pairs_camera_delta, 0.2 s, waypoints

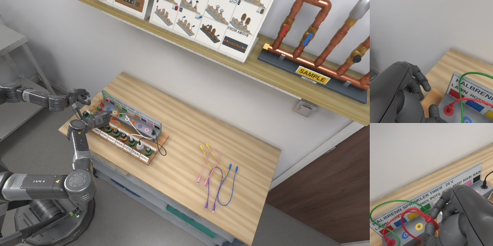R -448 -59 1177, -26 -28 92, 96 -18 21, 1, tips 18 35 107, 19 57 108, 6 45 62, -10 43 56, -22 42 50. L -564 -143 1284, 55 24 80, 34 80 -49, 14, tips 17 -27 106, 17 -67 107, 6 -44 74, -10 -40 66, -21 -39 60. Base. Camera 2035, 10 -55 -83

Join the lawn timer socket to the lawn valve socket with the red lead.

R: position x=-19 y=-25 z=+8 rotation rx=+1.3 ry=+9.6 rz=+13.9 grip=-1 thumb thumb_x=-1 thumb_y=+6 thumb_z=-3 index index_x=+1 index_y=-6 index_z=-3 middle middle_x=+0 middle_y=+0 middle_z=+1 ring ring_x=+0 ring_y=+0 ring_z=+0 little little_x=+0 little_y=+0 little_z=+0 | L: position x=-38 y=-5 z=-26 rotation rx=-1.9 ry=+9.6 rz=+13.3 grip=+1 thumb thumb_x=+0 thumb_y=+0 thumb_z=+0 index index_x=+0 index_y=+0 index_z=+0 middle middle_x=+0 middle_y=+0 middle_z=+0 ring ring_x=+0 ring_y=+0 ring_z=+0 little little_x=+0 little_y=+0 little_z=+0 | base forward=+0 left=+0 turn_left=+0.0
